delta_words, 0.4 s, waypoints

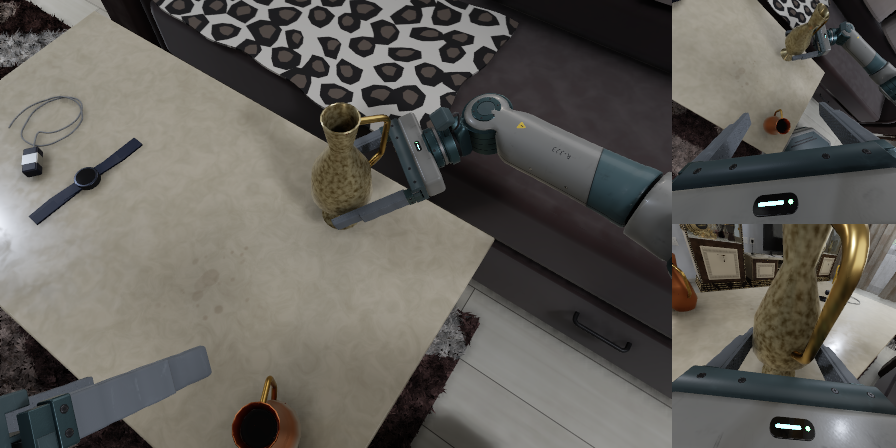R -19 632 379, -91 34 -24, -25 0 97, 100. L -179 398 57, 40 81 42, 87 -48 10, 128. Camera 1206, -2 89 45, 100 2 0

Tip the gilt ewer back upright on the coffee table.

R right 10 up 4 away 2 tipaway 0 open 28 L near 1
